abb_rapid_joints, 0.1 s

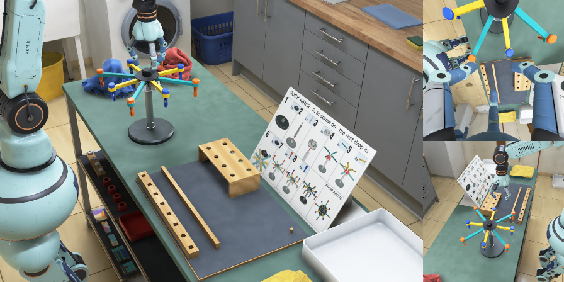R joints -9 3 105 -1 68 48, 408 65 360, 0 0 -100, 78 -63 -1, 70, tips 0 -43 147, 37 21 147, -37 22 147. Torso joints 315. Base. Camera -159 -1459 1158, 38 73 -56, 89 -46 0
MoveAbsJ [-9.2,3.4,104.6,-0.5,67.6,48.1], vmax, fine, tool0;
g_MoveTo 69.8;
Set_thumb [0.0,-42.8,146.9];
Set_index [37.5,21.4,146.9];
Set_middle [-36.9,21.6,146.6];
Set_torso [314.8];
Set_base [0.0,0.0,0.0];

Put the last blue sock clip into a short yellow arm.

Stop;
